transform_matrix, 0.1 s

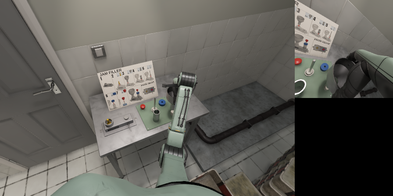R 636 348 224, 1 1 -100, 81 59 1, 115, tips 20 -8 148, 28 131 145, 5 127 150, -16 125 145. Base. Head 45 48. Camera 87 56 853, 48 47 -74, 70 -71 0
matrix: -0.592 0.806 0.010 0.636 0.806 0.592 0.007 0.348 0.000 0.012 -1.000 0.224; gripper: 0.115; thumb: 0.020 -0.008 0.148; index: 0.028 0.131 0.145; middle: 0.005 0.127 0.150; ring: -0.016 0.125 0.145
base: 0.000 0.000 0.000
head: 0.779 0.837

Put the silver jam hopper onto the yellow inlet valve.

matrix: -0.593 0.805 0.008 0.606 0.805 0.593 0.005 0.366 -0.001 0.009 -1.000 0.257; gripper: 0.103; thumb: 0.020 0.015 0.150; index: 0.026 0.113 0.150; middle: 0.006 0.111 0.151
head: 0.777 0.837
